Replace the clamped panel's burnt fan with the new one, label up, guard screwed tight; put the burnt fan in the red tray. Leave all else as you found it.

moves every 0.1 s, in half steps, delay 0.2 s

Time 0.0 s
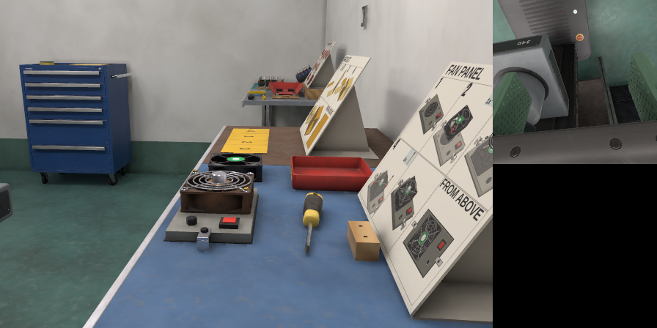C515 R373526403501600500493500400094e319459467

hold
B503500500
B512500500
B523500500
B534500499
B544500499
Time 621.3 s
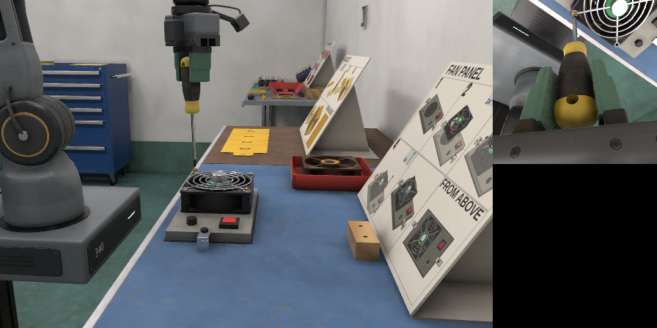C515 R477515458500600500573500432031e392459448

R500500500500468500500
hold
hold
hold
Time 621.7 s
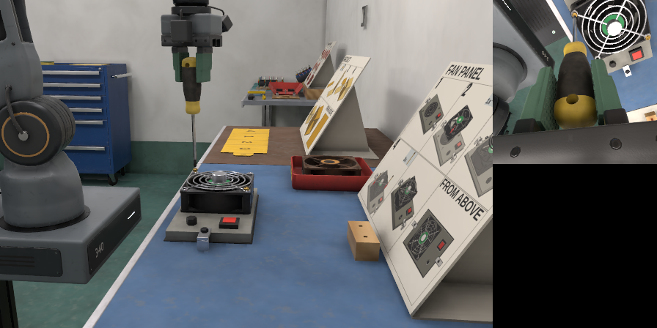C515 R476515459500600500594500465031e392459448

R500498500500500500500
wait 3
R500502500
R500504500
R500504500
R499504498
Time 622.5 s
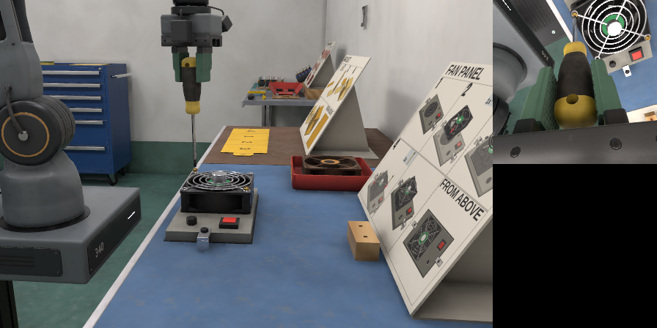C515 R476515459500600500594500465031e392459448

R499504498
R500504500
R500504500
R500506500
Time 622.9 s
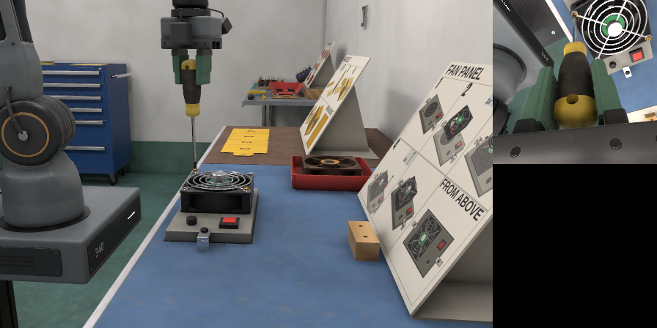C515 R476516458501600500594499465031e392459448

hold
R502504499
hold
R500504500
hold
R500506500
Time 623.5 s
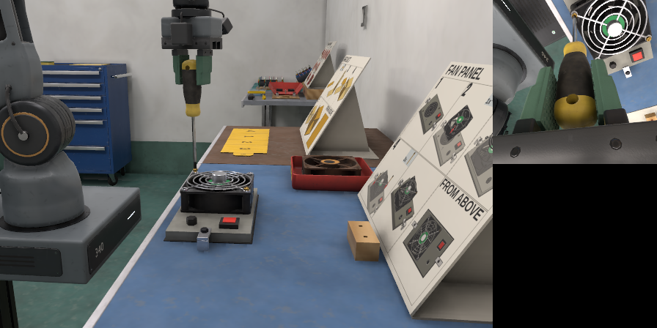C515 R476516458500600500594500465031e392459448

hold
hold
R500508500500512500500
R500508500500532500500
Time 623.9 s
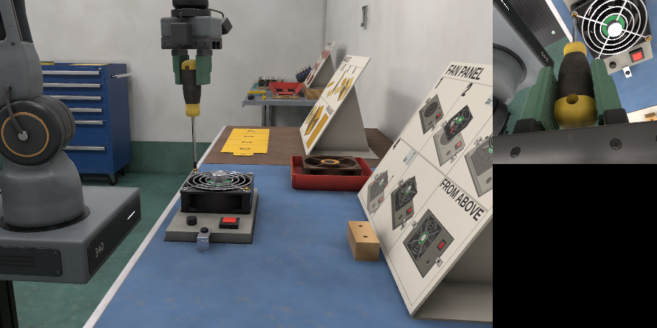C515 R476516458501600500594500465031e392459448

R500506500500548500500
R500506500500554500500
R500506500500554500500
R500506500500554500500
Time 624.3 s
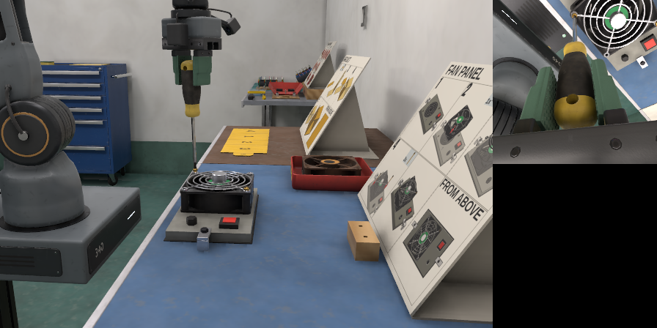C515 R476517458501600500582499442031e392459448

R504508499501554502500
R504508499501554502500
R500508500500556500500
R498506501499556498500
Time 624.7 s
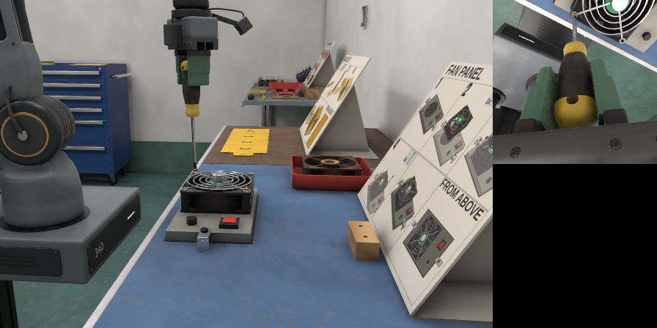C515 R477517458500600500553500415031e393459448

R500506500500554500500
R500506500500554500500
R500508500500554500500
R500508500500554500500
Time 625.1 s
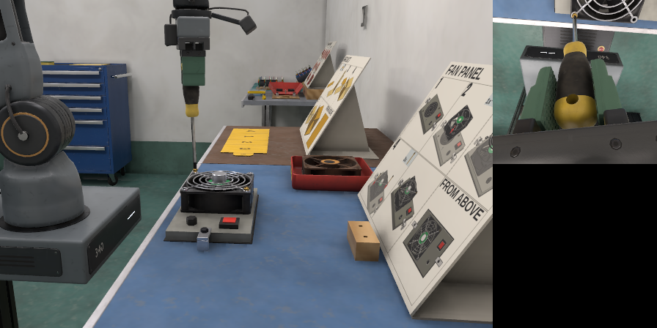C515 R477517458500600500515500401031e393459448

R500506500500556500500
R500506500500554500500
R500506500500554500500
R500508500500556500500
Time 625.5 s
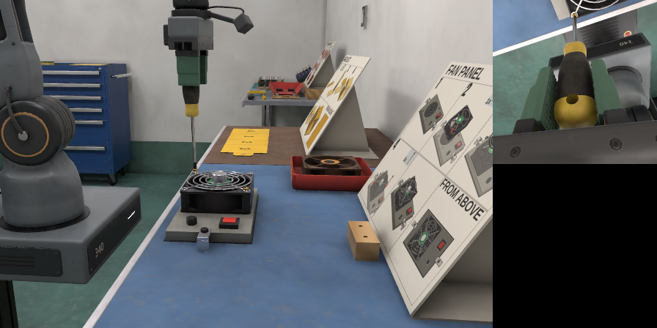C515 R476517458501600500475500403031e392459448

R500508500500554500500
R500508500500554500500
R504506499501556502500
R504506499501556502500
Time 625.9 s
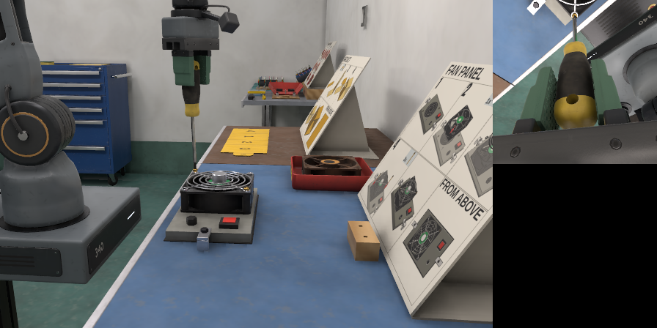C515 R476517458501600500440500420031e392459448

R500508500500554500500
R498508501499554498500
R500506500500554500500
R500506500500554500500
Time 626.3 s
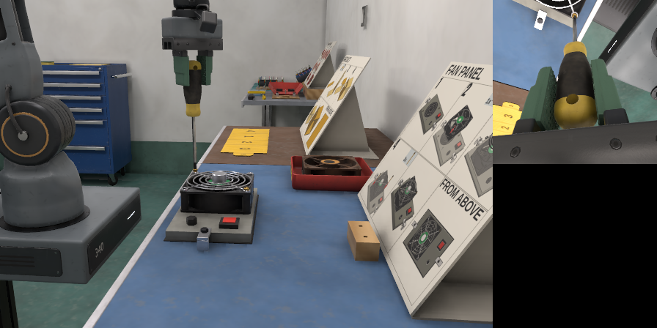C515 R476517458500600500413500450031e393459448

R500506500500554500500
R500508500500554500500
R500508500500556500500
R500508500500554500500
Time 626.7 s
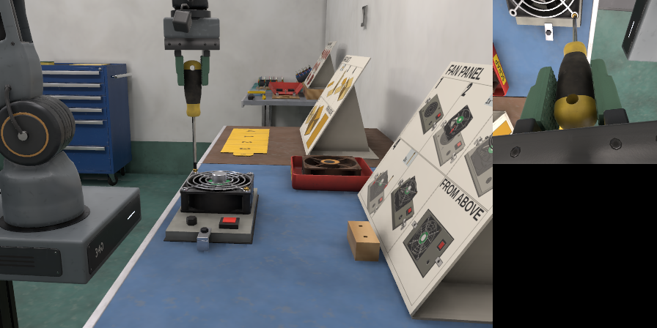C515 R476517458500600500401500488031e392459448

R500506500500554500500
R500508500500554500500
R500502500500542500500
R500498500500516500500
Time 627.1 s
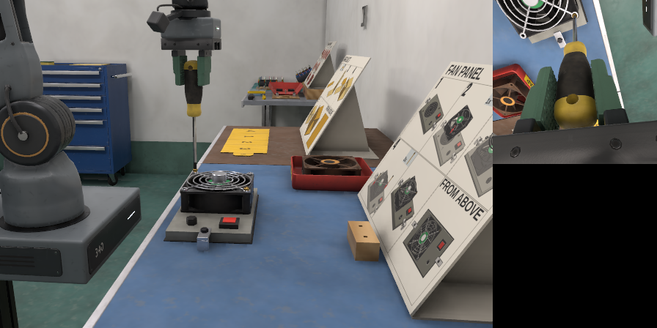C515 R476517458500600500404500528031e392459448

R500496500500498500500
R500496500500492500500
R500498500500492500500
R500498500
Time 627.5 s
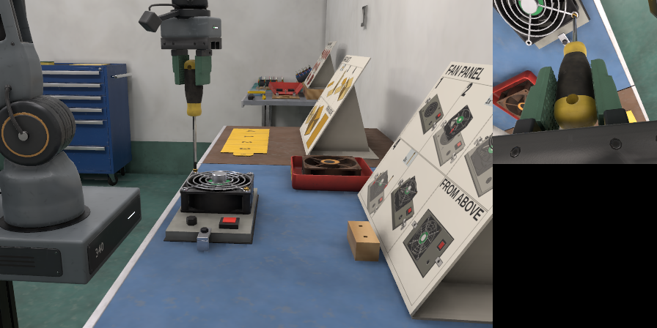C515 R476516458500600500407500538031e392459448

R500496500
R500494500
hold
R500498500
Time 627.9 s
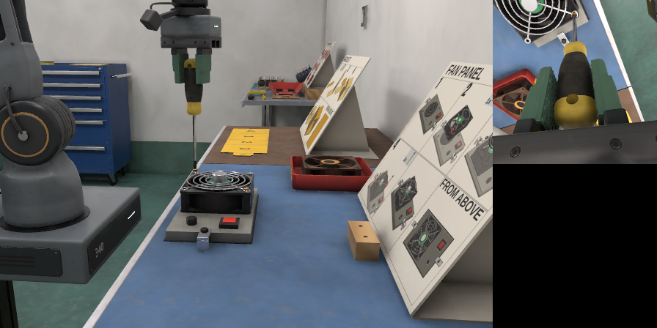C515 R476516458500600500406500535031e392459448

hold
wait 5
R499500498500480500500
R499500498500446500500
R500500500500424500500
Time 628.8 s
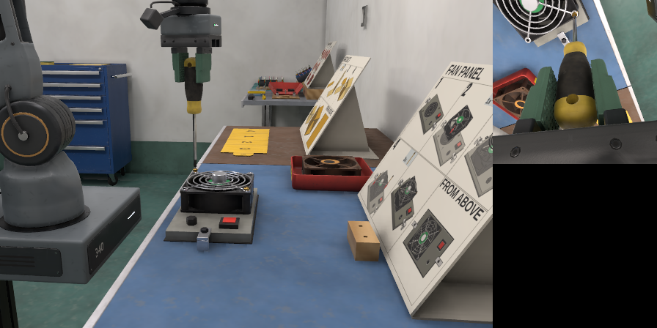C515 R476515458500600500406500534031e392459448

R500498500500416500500
R500498500500414500500
R501500502498414501500
R501500502498414501500
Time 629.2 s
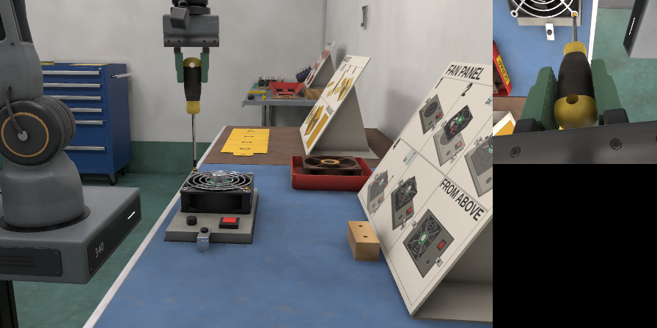C515 R476515458500600500402500478031e392459448

R500500500500416500500
R500500500500414500500
R499500498500414500500
R499500498500414500500
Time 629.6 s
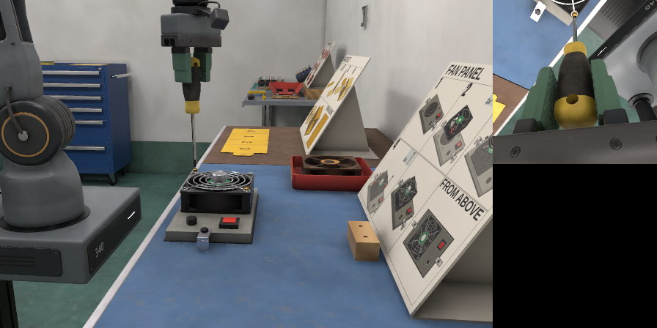C515 R476515458501600500434500425031e392459448

R499500498500414500500
R500500500500414500500
R501500502498414501500
R501498502498414501500
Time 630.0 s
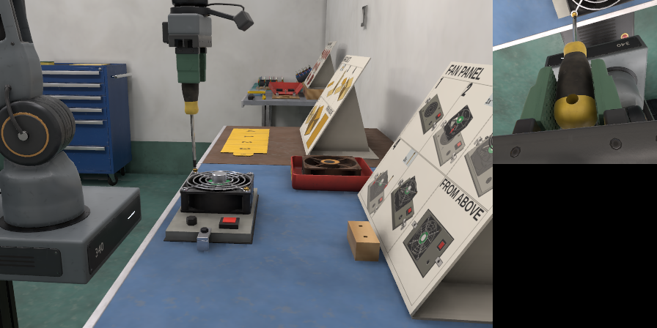C515 R476516458501600500493500400031e392459448

R500498500500414500500
R500500500500414500500
R500500500500414500500
R502498499500412500500
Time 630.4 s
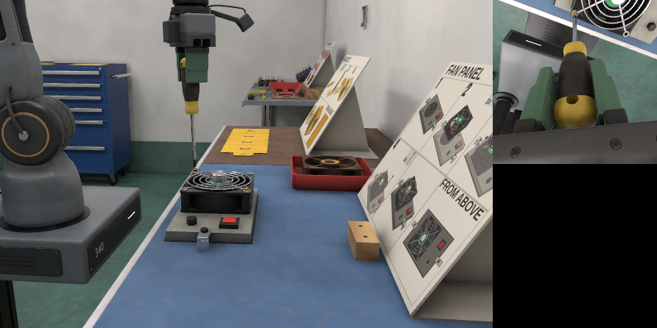C515 R476515458501600500554500416031e392459448

R502498499500414500500
R499500498500434500500
R500500500500468500500
hold
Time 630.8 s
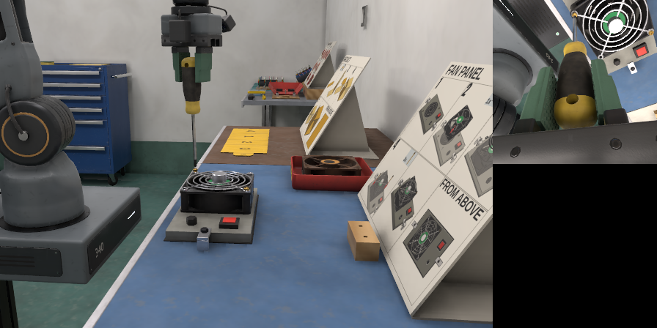C515 R476515459501600500593500464031e392459448

hold
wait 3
R499500498500498500500
hold
hold
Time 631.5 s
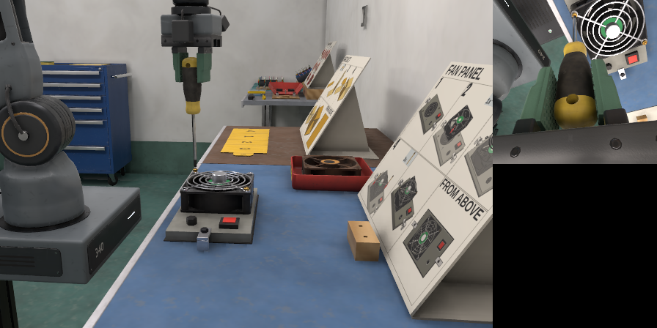C515 R476515459501600500596500471031e392459448

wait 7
R500502500
R500504500
R499506498
R499504498
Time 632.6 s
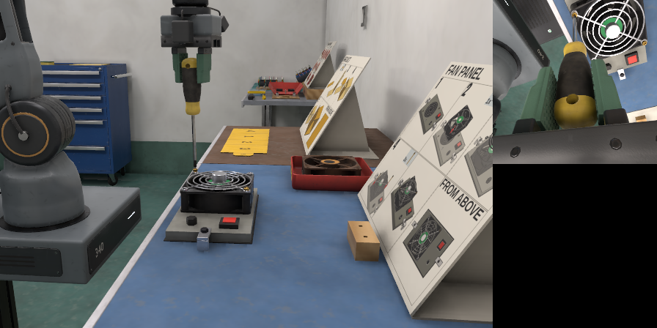C515 R476516458501600500596500472031e392459448

R500504500
hold
R500504500
hold
hold
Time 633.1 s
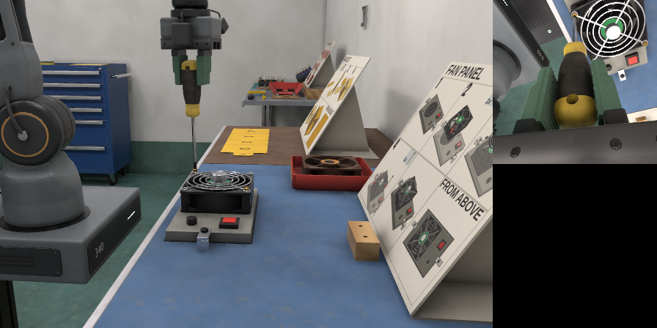C515 R476517458501600501596499472031e392459448

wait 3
R500506500
hold
R500508500
R501508502498512501500
R501506502498534501500
R502506499501548502500
R502506499501554502500
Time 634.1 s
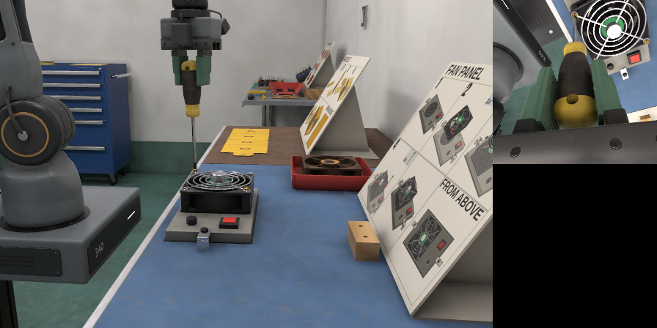C515 R476517459501600500594499465031e392459448

R500506500500554500500
R500508500500556500500
R500508500500554500500
R500506500500554500500
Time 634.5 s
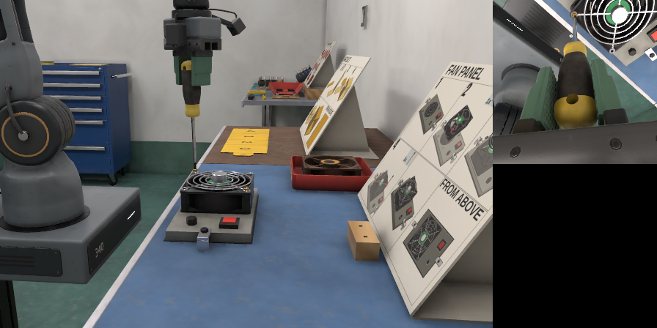C515 R476517458501600500574500432031e393459448

R500506500500554500500
R500508500500556500500
R500508500500556500500
R500506500500554500500
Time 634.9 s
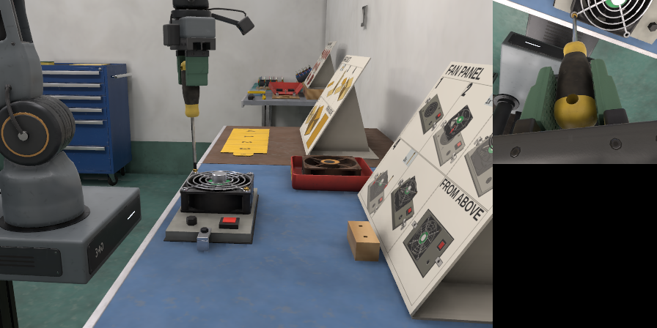C515 R476517458501600500541500409031e392459448

R500506500500554500500
R500508500500556500500
R500508500500554500500
R500506500500554500500
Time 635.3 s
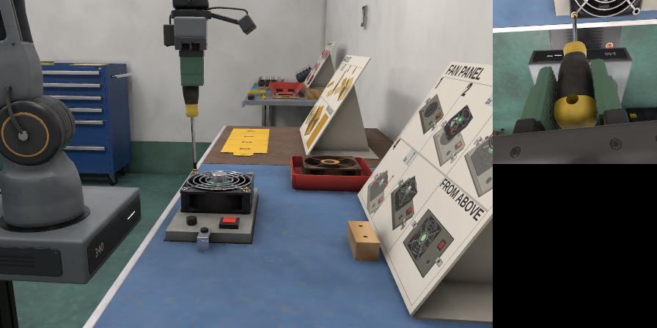C515 R476517458501600500502500400031e392459448

R502506499501556502500
R500508500500554500500
R500508500500554500500
R500506500500554500500
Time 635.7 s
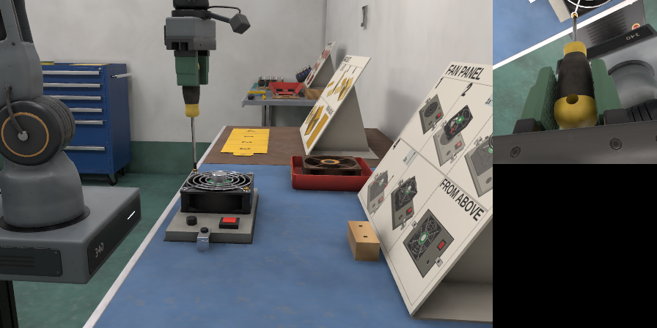C515 R476517458500600500463500407031e393459448

R502506499501554502500
R500508500500556500500
R500508500500556500500
R500506500500554500500
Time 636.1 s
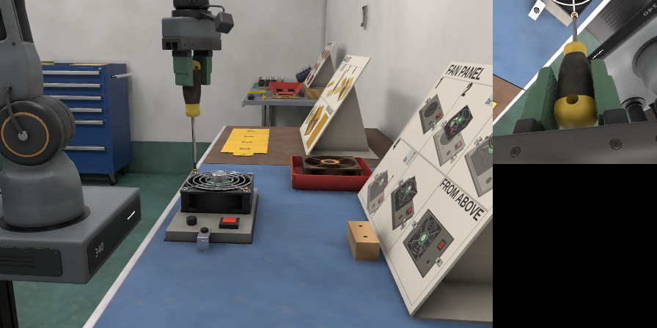C515 R476517458500600500430500429031e393459448

R500506500500554500500
R500508500500554500500
R500508500500556500500
R500506500500556500500
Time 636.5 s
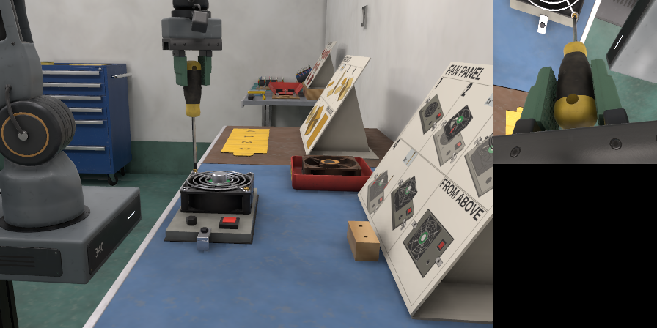C515 R476517458500600499408500462031e392459448

R500506500500554500500
R500508500500554500500
R500508500500554500500
R500508500500554500500
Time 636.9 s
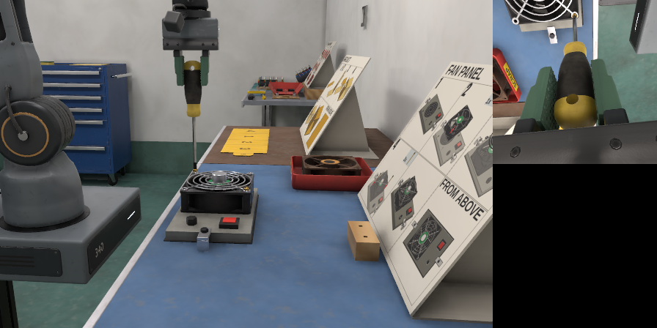C515 R476517458500600499400500501031e392459448

R500502500500540500500
R500498500
R502496499501498502500
R500496500500492500500
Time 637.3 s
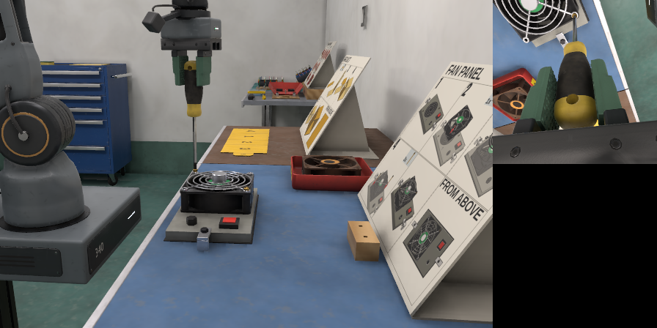C515 R476517458500600499406500533031e392459448

R500498500500492500500
R500496500
R500496500
R500496500
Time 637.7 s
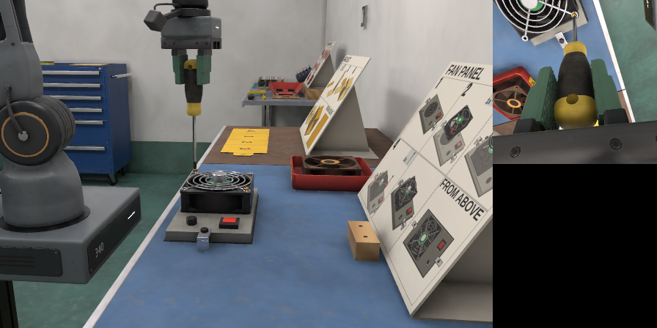C515 R476516458500600500404500528031e392459448

R500496500
hold
hold
hold
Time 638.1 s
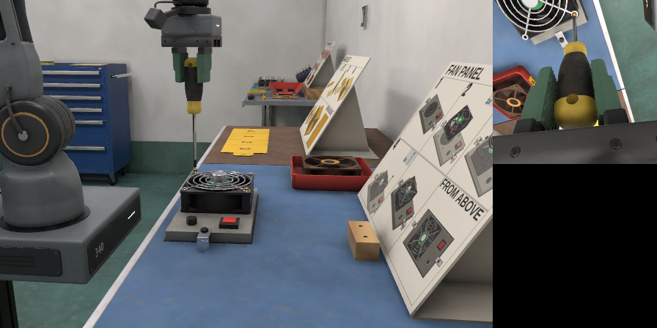C515 R476515458500600500404500528031e392459448

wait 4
R500500500500480500500
R500500500500446500500
R500500500500422500500
R500500500500416500500
R500500500500416500500
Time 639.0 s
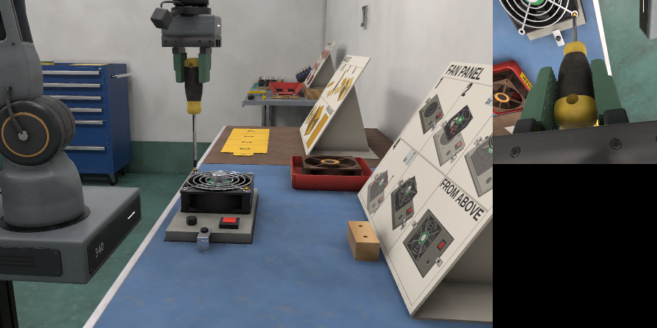C515 R476516458500600500401500510031e392459448

R500500500500414500500
R500500500500414500500
R500498500500416500500
R499498498500414500500
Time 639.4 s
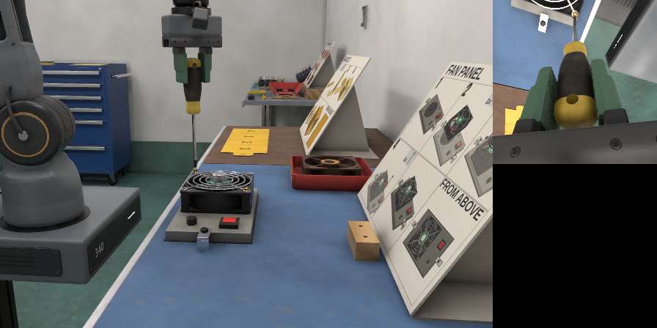C515 R476516458500600500414500449031e392459448

R499500498500414500500
R501500502498414501500
R501498502498414501500
R499498498500414500500
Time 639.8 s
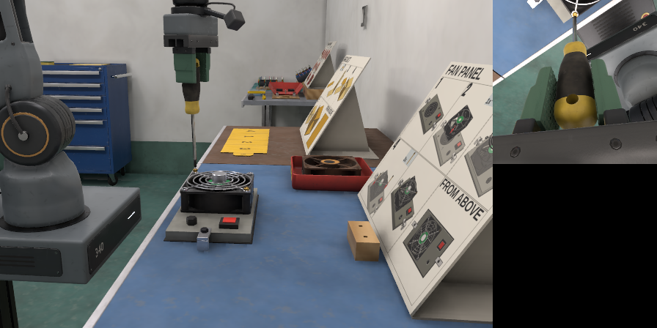C515 R476516458501600500461500408031e392459448

R499500498500414500500
R500500500500414500500
R500500500500412500500
R499500498500414500500
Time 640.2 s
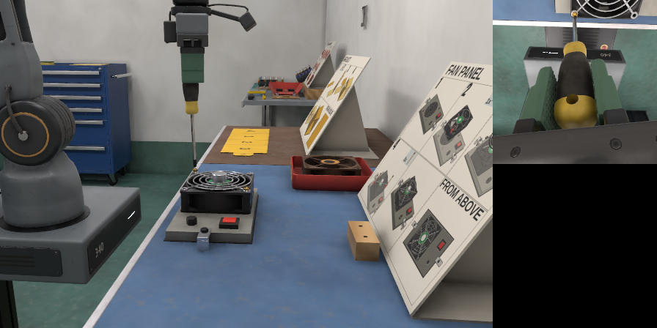C515 R476515458501600500523500403031e392459448

R499500498500416500500
R499500498500414500500
R499500498500414500500
R500500500500434500500
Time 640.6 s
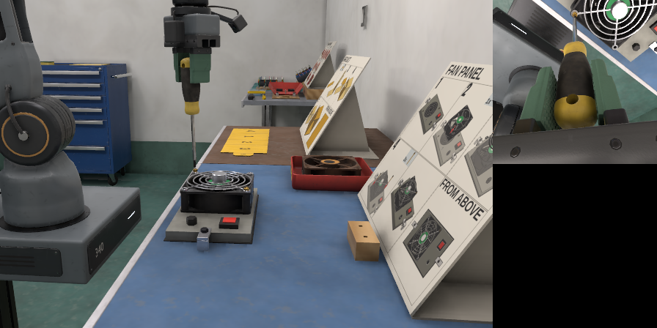C515 R476516458501600500577500436031e392459448

R501500504498468501500
hold
R500498500500498500500
hold
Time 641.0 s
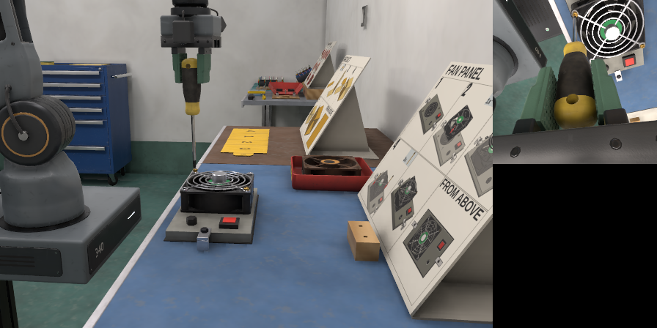C515 R476516459500600500597500477031e392459448

hold
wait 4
R502500499
hold
hold
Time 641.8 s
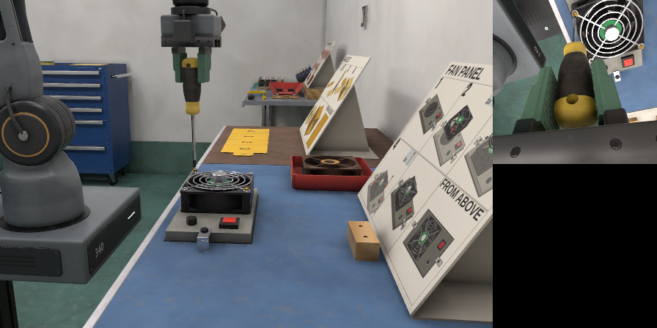C515 R476516459500600500598500478031e392459448

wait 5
R500502500
R500504500
R500504500
R500504500
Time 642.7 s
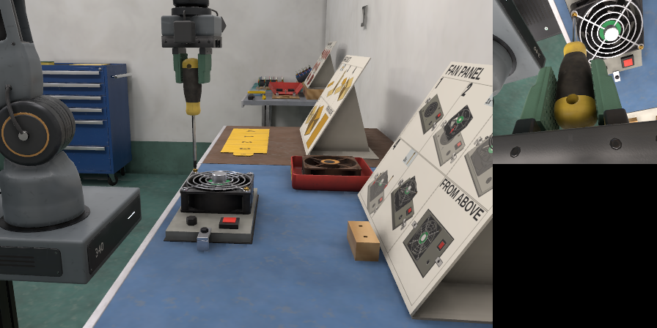C515 R476516459500600500598500478031e392459448

R500504500
R500504500
R500506500
R500504500
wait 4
R500506500
hold
R500508500
R498508501500512500500
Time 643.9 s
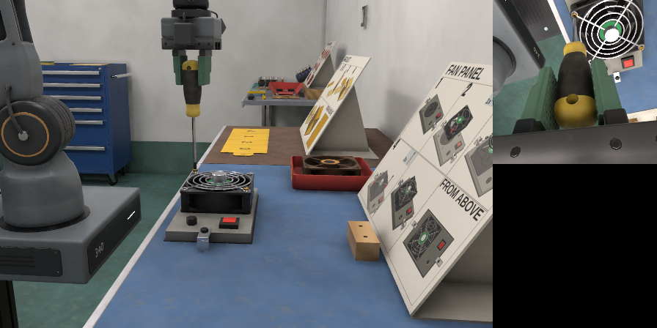C515 R476517459500600500598500478031e392459448

R500508500500532500500
R498506501500548500500
R502506499501554502500
R502506499501554502500
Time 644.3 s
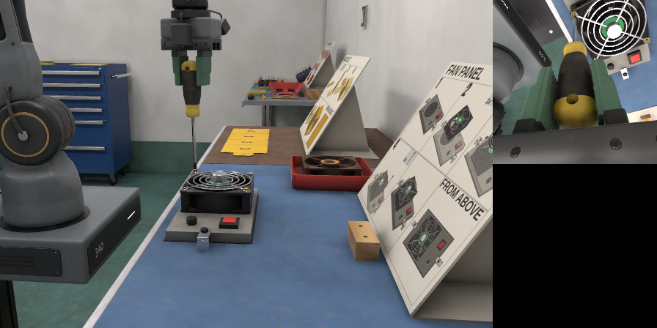C515 R476517459501600500593499463031e392459448

R498506501500554500500
R500508500500554500500
R500506500500554500500
R502508499501556502500
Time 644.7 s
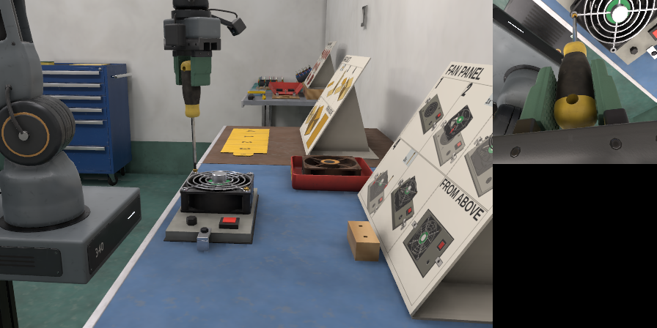C515 R476517459501600500572499430031e392459448

R500508500500554500500
R500506500500554500500
R500506500500556500500
R500508500500556500500
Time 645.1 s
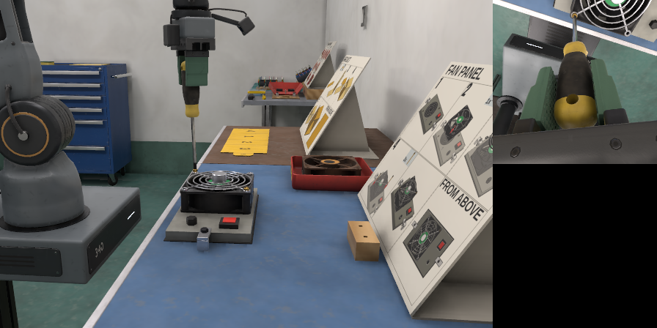C515 R476517458501600500539499408031e393459448

R500508500500554500500
R500506500500554500500
R500506500500554500500
R500508500500554500500
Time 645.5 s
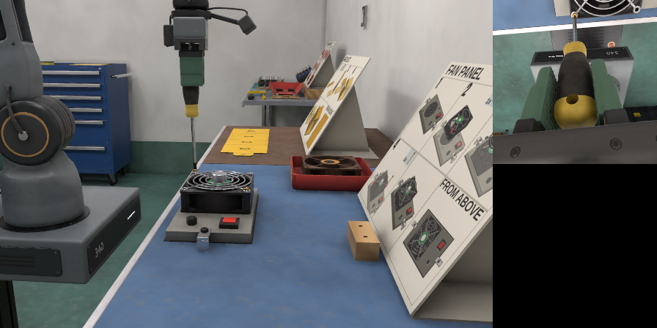C515 R476517458501600499499499400031e393459448

R500508500500554500500
R502506499501554502500
R501508497503554501500
R500508500500556500500
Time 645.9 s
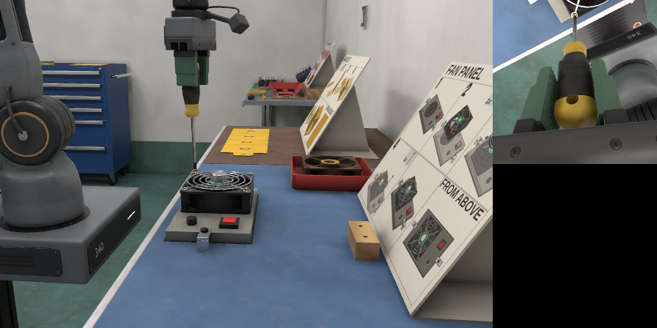C515 R476517458501600499461500408031e392459448

R500506500500556500500
R500506500500554500500
R500508500500554500500
R500508500500554500500
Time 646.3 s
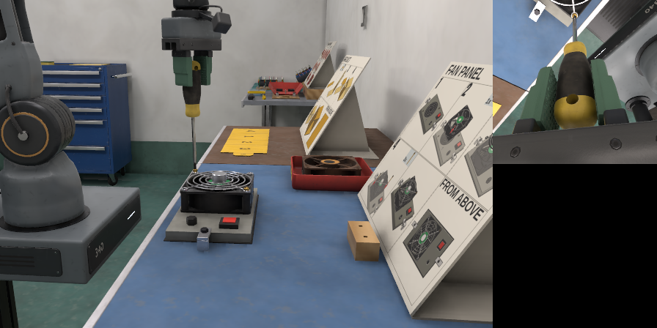C515 R476517458500600500427500431031e393459448

R500506500500554500500
R500506500500556500500
R500508500500556500500
R500508500500554500500
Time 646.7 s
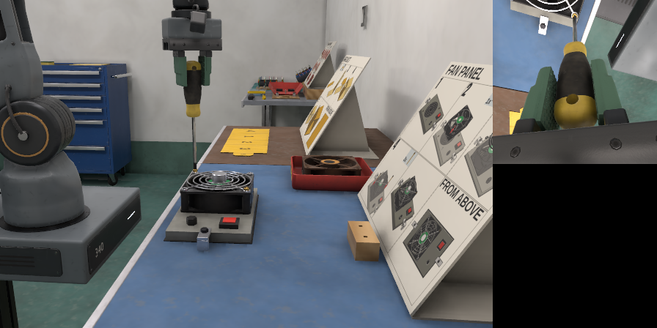C515 R476517458500600500406500465031e392459448

R500508500500554500500
R500508500500554500500
R500506500500556500500
R500502500500542500500
